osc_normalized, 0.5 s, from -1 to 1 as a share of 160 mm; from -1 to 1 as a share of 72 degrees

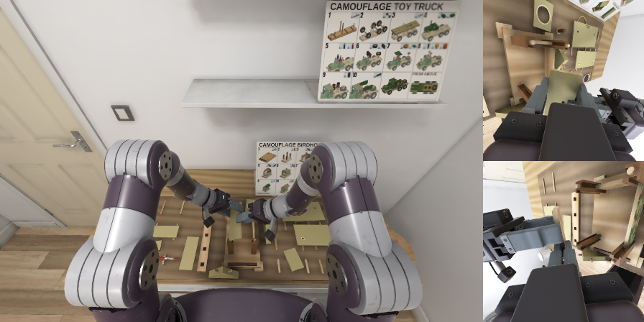R 382 10 229, 10 76 -65, 12 -65 -75, 7. L 420 35 224, 11 -66 -74, -9 -75 66, 54. Base. Camera 25 2 865, 73 1 -69, 2 -100 0

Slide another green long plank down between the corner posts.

[0.000, 0.000, 0.000, 0.000, 0.000, 0.000, 1.00, 0.000, 0.000, 0.000, 0.000, 0.000, 0.000, -0.55, 0.000, 0.000, 0.000]
